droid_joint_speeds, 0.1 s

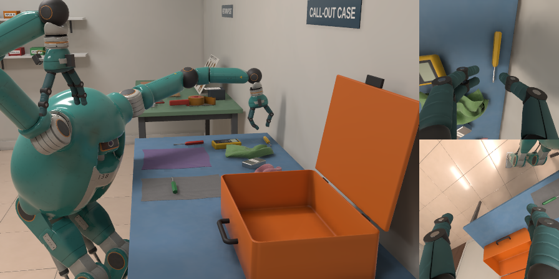R joints 61 147 -10 90 -38 113 98, 306 -426 1181, 0 0 -100, 0 100 0, 126, tips 0 -75 146, 12 74 147, -12 74 147. L joints 120 97 -98 54 -74 79 11, 538 659 895, 15 9 -98, 87 47 18, 35, tips 0 27 145, 12 -25 147, -12 -25 147. Torso joints 345. Base. Camera 1117 -1382 1419, -37 89 -27, 92 38 -1

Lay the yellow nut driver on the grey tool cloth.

[0.02, 0.00, -0.01, 0.01, 0.00, 0.00, 0.00, 0.00, 0.000, 0.000, 0.000, 0.000, 0.000, 0.000, 0.000, 0.000, 0.000, -0.16, -0.27, 0.02, -0.64, 0.15, 0.04, -0.44, 0.73, 0.000, 0.000, 0.000, 0.000, 0.000, 0.000, 0.000, 0.000, 0.000, 0.000, 0.000, 0.000, 0.00]
